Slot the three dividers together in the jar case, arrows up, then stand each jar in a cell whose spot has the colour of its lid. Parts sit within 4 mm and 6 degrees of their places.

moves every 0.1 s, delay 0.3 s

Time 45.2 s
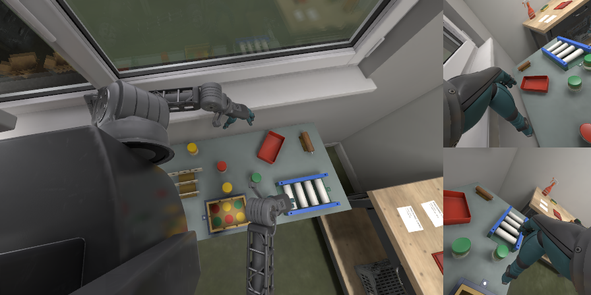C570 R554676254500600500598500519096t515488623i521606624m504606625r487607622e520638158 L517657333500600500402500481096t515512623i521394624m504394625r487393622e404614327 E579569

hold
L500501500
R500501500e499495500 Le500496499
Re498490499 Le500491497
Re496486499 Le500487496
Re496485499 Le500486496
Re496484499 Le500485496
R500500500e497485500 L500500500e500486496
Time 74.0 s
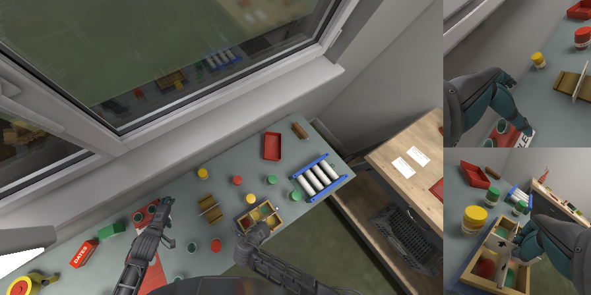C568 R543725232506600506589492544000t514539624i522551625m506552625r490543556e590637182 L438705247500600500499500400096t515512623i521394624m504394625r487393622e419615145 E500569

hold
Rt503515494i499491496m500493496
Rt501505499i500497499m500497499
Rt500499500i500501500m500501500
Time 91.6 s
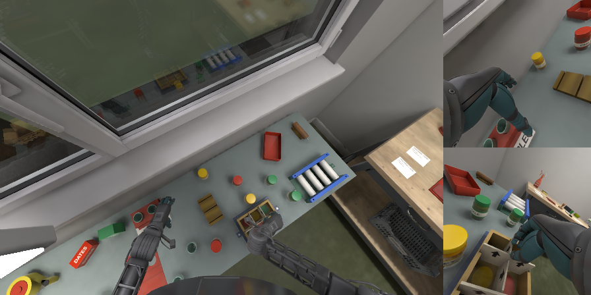C568 R560725242511599511590485541014t515533625i524562625m506561625r490541566e599634187 L438705247500600500499500400096t515512623i521394624m504394625r487393622e419615145 E500569

Rt501498500
hold
R501501500t501493500i500505500m500505500
R501492500t501478500i500516500m500517500
R500481501500499500500t502464499i499522501m500527501
R502470510499493501500t501473499i500522500m500522500e520489505
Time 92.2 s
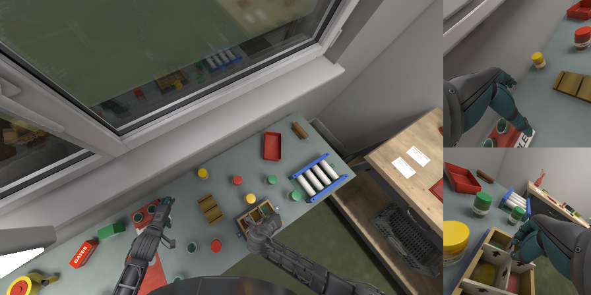C568 R560726242511599511590486541013t514533624i524562625m506561625r490541566e599635187 L438705247500600500499500400096t515512623i521394624m504394625r487393622e419615145 E500569

R506466521498486501500t500489500e529484513
R511474534497480501500t499501500i500506499e532482521
R513486541496477501500t499504501e530481525
R514494546496475502500e528481527
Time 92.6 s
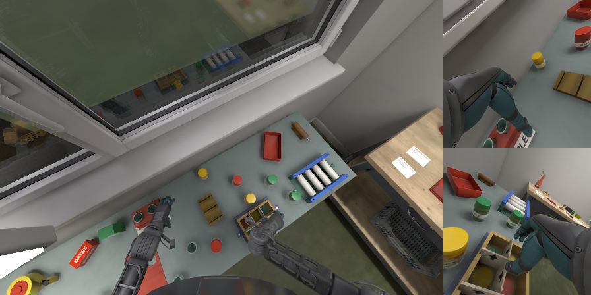C568 R561715246509599510586487550072t516501624i524587626m506588625r490541566e606630189 L438705247500600500499500400096t515512623i521394624m504394625r487393622e419615145 E500569

R514498546496474502500e526480526
R514500545496474502500e523480526
R514500545496475502500e520479526
R514499545496477502500
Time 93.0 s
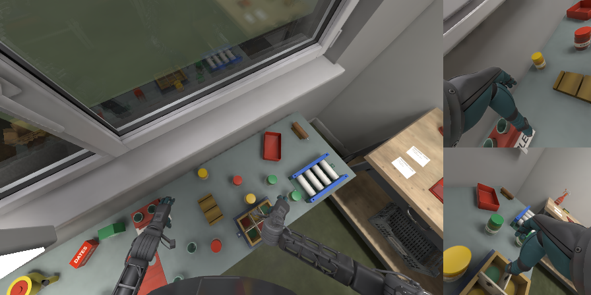C568 R567712264504600507563492577069t515505625i524589625m506589625r490541566e618623199 L438705247500600500499500400096t515512623i521394624m504394625r487393622e419615145 E500569

R514500544496479502500
R510504535497484501500
R507508523499490501500
R502508510
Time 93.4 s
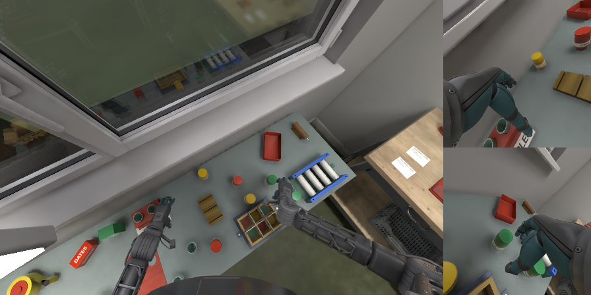C568 R572712280501600502537498593069t515505625i524589625m506589625r490541566e625615210 L438705247500600500499500400096t515512623i521394624m504394625r487393622e419615145 E500569

hold
R500500500500500500500
hold
hold
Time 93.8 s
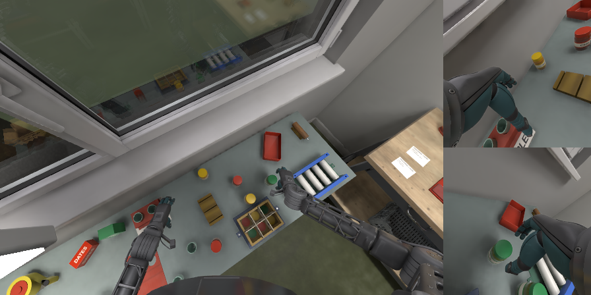C568 R574714288499600500525500597069t515505625i524589625m506589625r490541566e624615213 L438705247500600500499500400096t515512623i521394624m504394625r487393622e419615145 E500569

R497507503t500504500i500495500m500495500
R494514506
R493519507i500495500m500495500
R494519507t500504500i500495500m500495500
R496519505i500495500m500495500
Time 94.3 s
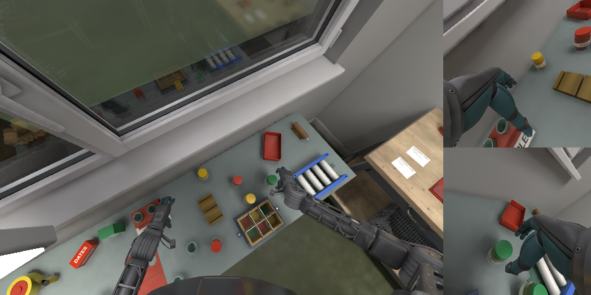C568 R573717290499600500525500597063t515507625i524585625m506586625r490541566e623618213 L438705247500600500499500400096t515512623i521394624m504394625r487393622e419615145 E500569

R497517503t500504500i500495500m500495500
R500513500t500504500i500495500m500495500
R501508500t500504500i500495500m500495500
Rt500499500i500495500m500495500
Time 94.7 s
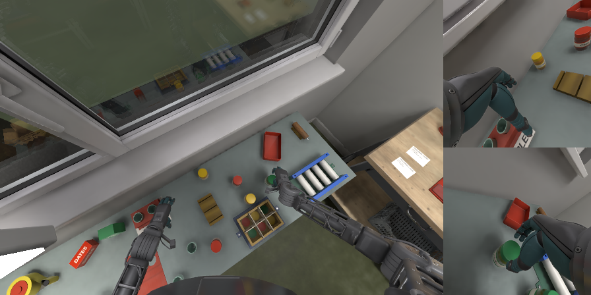C568 R571725292499600500525500597053t515511625i524579625m506580625r490541566e617623214 L438705247500600500499500400096t515512623i521394624m504394625r487393622e419615145 E500569

R499501500i500501500m500495500
Rt500507499i500498499m500498499
Rt502522497i499492499m500493498r500500498
Rt503534492i499485497m500488496r500500497
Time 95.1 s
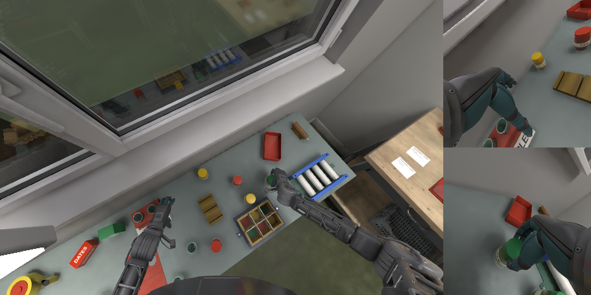C568 R571727292500600500525500597048t515512625i524575625m506575625r490541566e616624214 L438705247500600500499500400096t515512623i521394624m504394625r487393622e419615145 E500569

Rt503535491i498484497m499485495
R500498500t503535491i498481496m499483495r500500497
R500489500m499482495r500500497e507493503
R500477499
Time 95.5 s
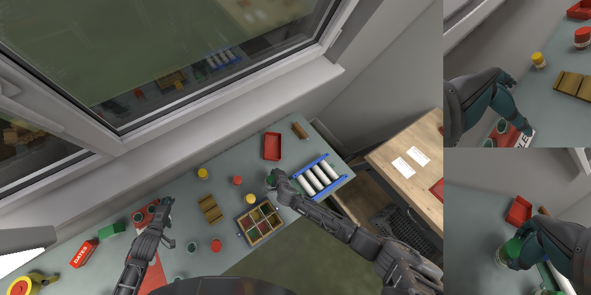C568 R571727292500600500525500597044t515516624i524575625m506575625r490541563e616624214 L438705247500600500499500400096t515512623i521394624m504394625r487393622e419615145 E500569

R498463495t503535490r500501497
R495454487
R489457473
R484466462m500484494r500501497
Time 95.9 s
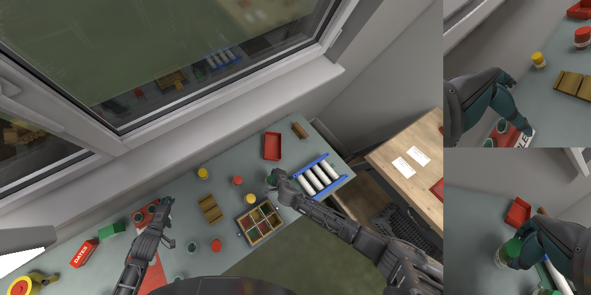C568 R571720291500600500525500597044t515515625i524574625m505574625r490541560e621620214 L438705248500600500499500400096t515512623i521394624m504394625r487393622e419615145 E500569

R480479453e508489486
R478487451e504495486
R478494449e499501483
R478498448e496504481
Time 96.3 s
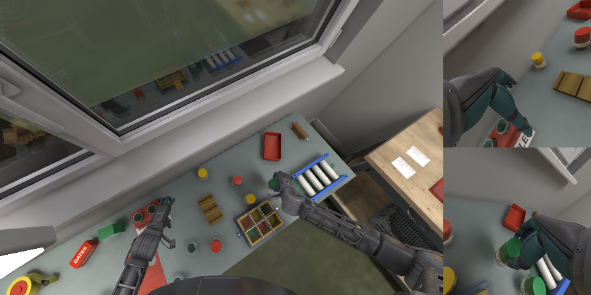C568 R566704279500600500525500597044t515515624i524574625m505574625r490542557e627612208 L438705247500600500499500400096t515512623i521394624m504394625r487393622e419615145 E500569

R477499447e494506481
R477499448e492508480
R477500448e491509479
R478500448e489509478
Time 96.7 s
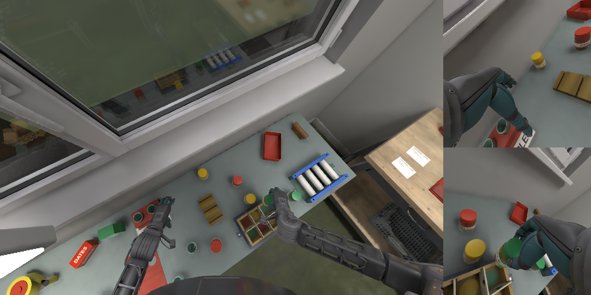C568 R556702257500600500525500597044t515515624i524574625m506574625r490542556e626613201 L438705247500600500499500400096t515512623i521394624m504394625r487393622e419615145 E500569

R478499450e488508478
R480500453e487508479
R485504465e489507484
R491508477e491506490
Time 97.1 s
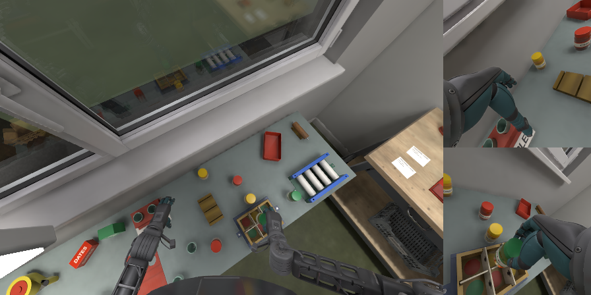C568 R547702235500600500525500597044t515515624i524574625m506574625r490542556e622617192 L438705247500600500499500400096t515512623i521394624m504394625r487393622e419615145 E500569

R496506490
R499502497
Rt502535490r500501500
hold
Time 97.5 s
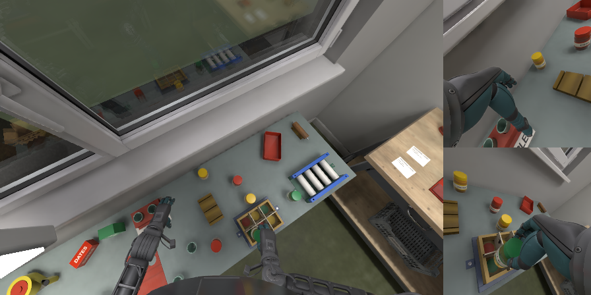C568 R541705222500600500525500597044t515515624i524574625m506574625r490542556e618619187 L438705247500600500499500400096t515512623i521394624m504394625r487393622e419615145 E500569

R500500500
R500503500
R499507500
R499512500
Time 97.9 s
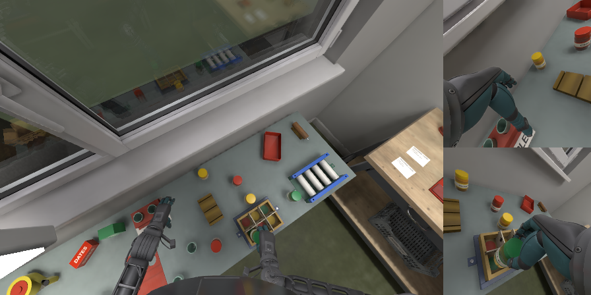C568 R541705222500600500525500597044t515515624i524574625m506574625r490543556e618619187 L438705247500600500499500400096t515512623i521394624m504394625r487393622e419615145 E500569

R500517500501500500500
R501524500
R500529500
R500529500
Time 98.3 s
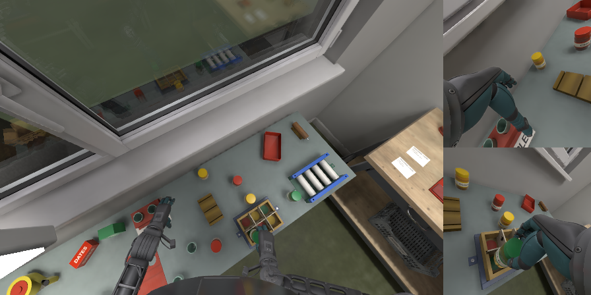C568 R541709222500600500525500597044t515515624i524574625m506574625r490543556e616621186 L438705247500600500499500400096t515512623i521394624m504394625r487393622e419615145 E500569

R500525500
R500517500
R500511500e495505504
hold
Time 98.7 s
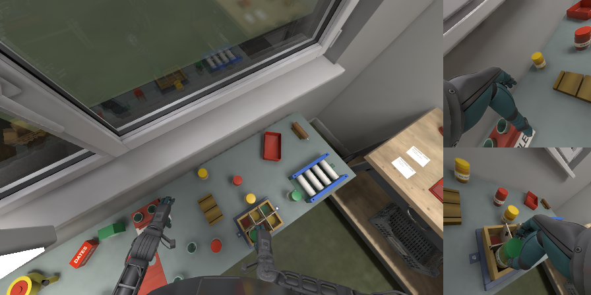C568 R541721222500600501525499597044t515515624i524574625m506574625r490543556e611625186 L438705247500600500499500400096t515512623i521394624m504394625r487393622e419615145 E500569

hold
R500501500
hold
Rt502527494i498486497m500487496
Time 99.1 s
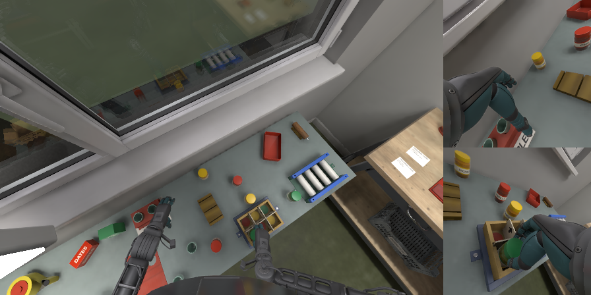C568 R541725222500600501525499597044t515515624i524574625m506574625r490543556e610627187 L438705247500600500499500400096t515512623i521394624m504394625r487393622e419615145 E500569

Rt500509499i499495499m500496499
Rt500499500i500501500m500501500
R500500500t500497500i500503500m500503500
R500498499t500496500i500505500m500505500
R500489499t501488500i500515500m500515500r500498504
R498480499t501490500i500512500m500512500r500497506
R486475495t500495500m501508500r500497507
R470476490i500501500r500499506
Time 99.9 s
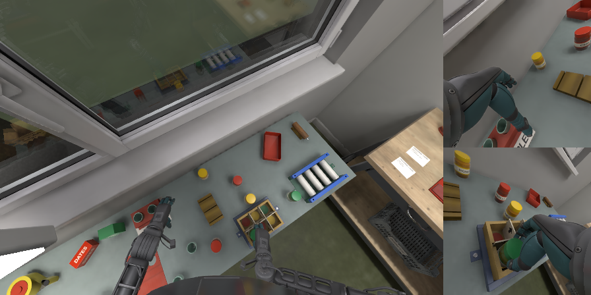C568 R541724222500600501525499597053t514511624i523579625m506579625r490543556e611626187 L438705247500600500499500400096t515512623i521394624m504394625r487393622e419615145 E500569

R455485485t500502500
R449494483e462523488
R446499483499500499500r500500501e456524489
R445500483e454521489
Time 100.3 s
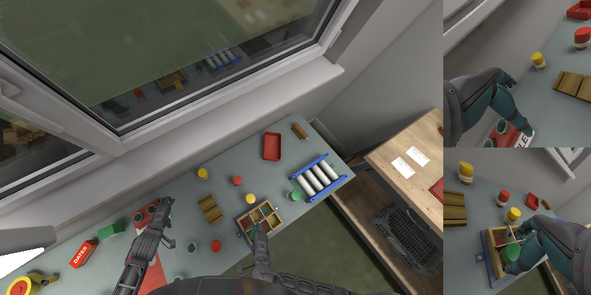C568 R530714218499600501525500597070t515504625i523589626m506589625r490540565e606628183 L438705247500600500499500400096t515512623i521394624m504394625r487393622e419615145 E500569

R447500482e453517489
R451500483e456513491
R461500487
R472500490
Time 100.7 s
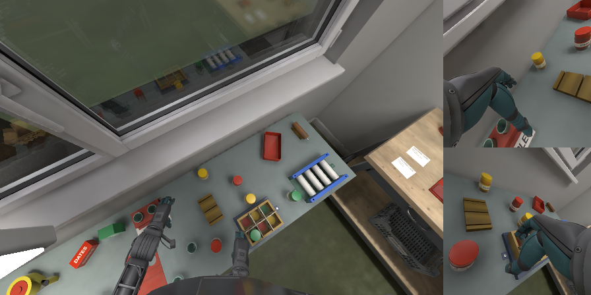C568 R507714211501600500525500597069t515505624i523589626m507589625r490540565e587637178 L438705247500600500499500400096t515512623i521394624m504394625r487393622e419615145 E500569

R486500495
R495500498
R500500500
hold
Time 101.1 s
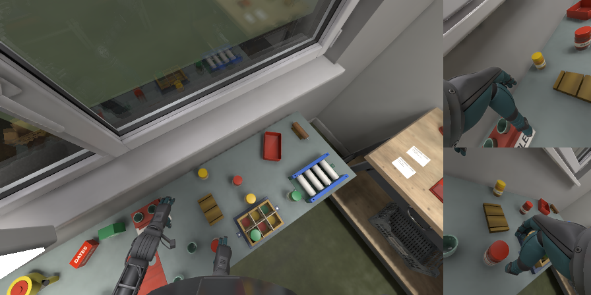C568 R495714207501600500525500597069t515505624i523589626m507589625r490540565e576639176 L438705247500600500499500400096t515512623i521394624m504394625r487393622e419615145 E500569

R500501500t500505500i500496500m500495500
R497507503
R494513506i500496500m500495500
R493517507t500504500i500496500m500495500
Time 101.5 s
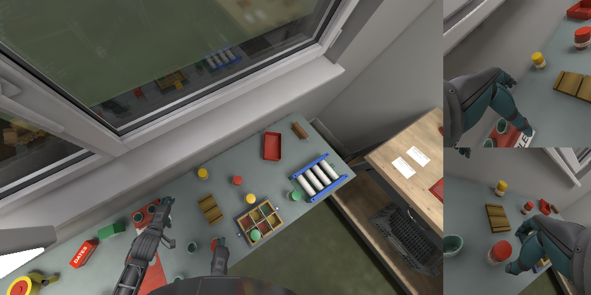C568 R495714207500600500525500597065t515507625i523587626m507587625r490540565e576639176 L438705247500600500499500400096t515512623i521394624m504394625r487393622e419615145 E500569

R494519506t500504500i500496500m500495500
R496519504t500504500i500496500m500495500
R497517503t500504500i500495500m500495500
R499512501t500504500i500495500m500495500
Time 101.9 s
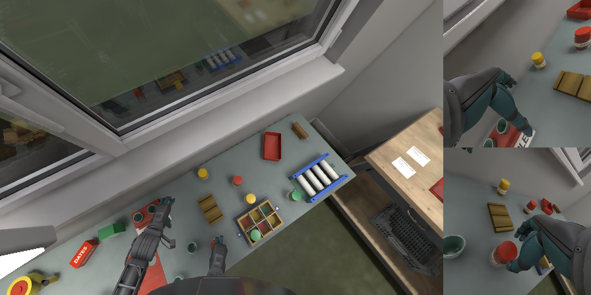C568 R492721209501600500525500597056t515511625i523582626m506581626r490540566e571641178 L438705247500600500499500400096t515512623i521394624m504394625r487393622e419615145 E500569

R500508500t500499500i500495500m500495500
Ri500495500m500499500
Ri500494500
Ri500498500m500501500
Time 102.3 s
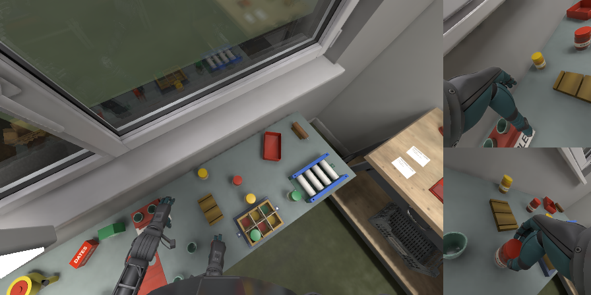C568 R491726210500600500525500597048t515513624i523576626m506576625r490540566e569642179 L438705247500600500500500400096t515512623i521394624m504394625r487393622e419615145 E500569

Rt501514499i500495499m500493499r500500499
Rt502528495i499489497m499487496r500500497
Rt503537491i498484496m499483495
Rt503535491r500500497
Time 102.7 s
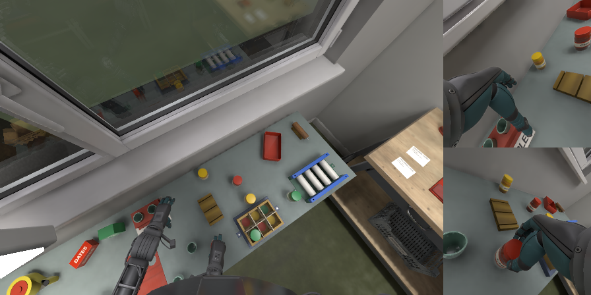C568 R491726210500600500525500597047t515512624i524574626m506575625r490540565e569642179 L438705247500600500499500400096t515512623i521394624m504394625r487393622e419615145 E500569

Rt503536490i498482496m500482494r500500497
R500499500
R500491500r500501497
R500479500t502532492i498483496m500484495r500501497e508498499
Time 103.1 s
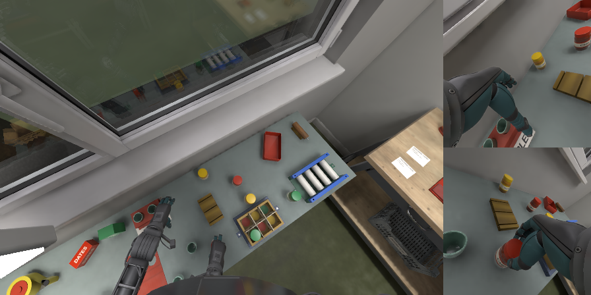C568 R491726210500600500525500597044t515515624i523573625m506574625r490540561e569642179 L438705247500600500499500400096t515512623i521394624m504394625r487393622e419615145 E500569

R501464501t503534491m500483494e513497497
R503454503t503535490i498482495m500482494r500501498e516495495
R511451507r500501498
R519454513
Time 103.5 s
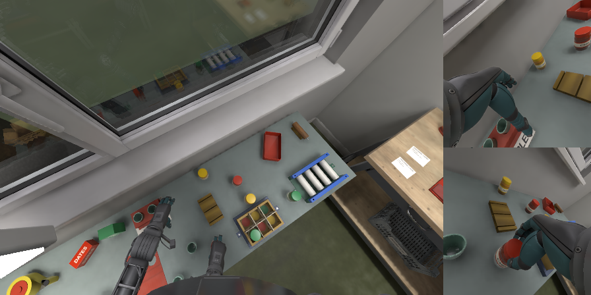C568 R492716210500600500525500597044t515515624i524573625m506574625r490541558e572641179 L438705247500600500499500400096t515512623i521394624m504394625r487393622e419615145 E500569

R530464520
R537474524
R542484526e540490513
R543492528
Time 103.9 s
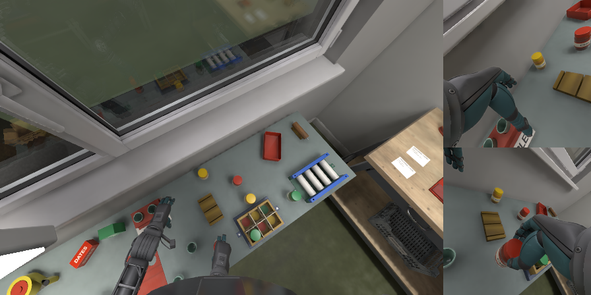C568 R499700215500600499525501597044t515515624i524573625m507574625r490542556e583638177 L438705247500600500499500400096t515512623i521394624m504394625r487393622e419615145 E500569

R544498529
R544501529
R541508527
R536514523
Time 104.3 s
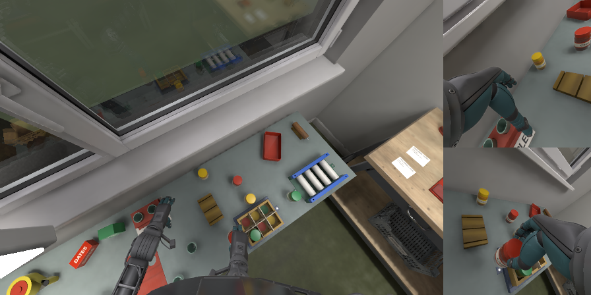C568 R520696227500600499525500597044t515515624i524573625m507574625r490542556e600633183 L438705247500600500499500400096t515512623i521394624m504394625r487393622e419615145 E500569

R523519515e515492512
R511519507e504499508
R502512502500501500500
hold
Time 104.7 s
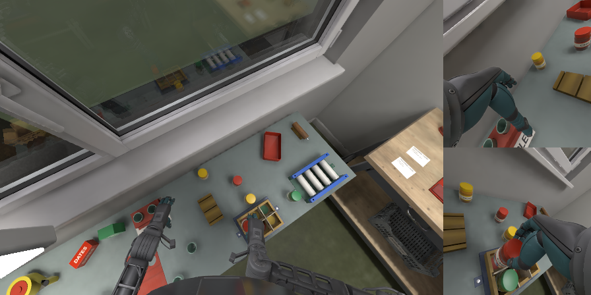C568 R532701235500600500525500597044t515515624i524573625m507574625r490542556e610627188 L438705247500600500499500400096t515512623i521394624m504394625r487393622e419615145 E500569

hold
hold
R500503500
R501508500
